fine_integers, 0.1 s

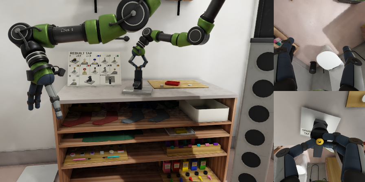R 633 -196 169, 0 0 -100, -69 -72 1, 15, tips 0 -16 127, 12 16 129, -12 15 130. L 442 593 129, 0 0 -100, -100 0 0, 126, tips 0 75 145, 12 -74 147, -12 -74 147. Base. Camera -142 906 344, 56 -79 -24, -81 -58 1
63258,-19585,16929,29099,-11697,-48,1503,0,-1638,12687,1151,1615,12950,-1151,1535,12963,44246,59312,12902,22198,-22191,4,12610,0,7519,14543,1152,-7409,14652,-1152,-7409,14653,0,0,0

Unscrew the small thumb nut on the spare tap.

63333,-19569,16972,25789,-17990,65,1019,0,-1438,12987,1152,1215,13050,-1152,1230,13062,44262,59312,12893,22195,-22191,5,12610,0,7520,14542,1151,-7410,14652,-1152,-7410,14652,-21,7,1
